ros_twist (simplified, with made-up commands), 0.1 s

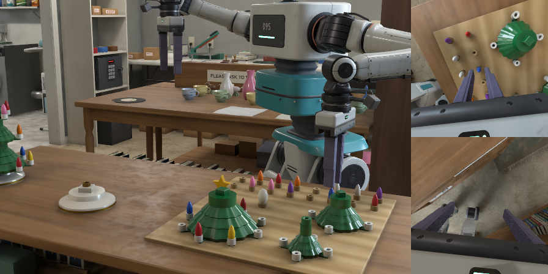R 404 -176 1032, 0 0 -100, 0 -100 0, 128. L 234 488 827, 0 0 -100, 84 54 0, 28. Base. Camera 955 1465 1203, -37 -90 -23, -92 38 0

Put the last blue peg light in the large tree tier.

right_twist: {linear: {x: 0.000, y: 0.000, z: 0.000}, angular: {x: 0.00, y: 0.00, z: 0.00}}
right_gripper: {position: 0.128}
left_twist: {linear: {x: -0.002, y: -0.005, z: -0.035}, angular: {x: 0.00, y: 0.00, z: 0.00}}
left_gripper: {position: 0.028}
cmd_vel: {linear: {x: 0.000, y: 0.000}, angular: {z: 0.00}}
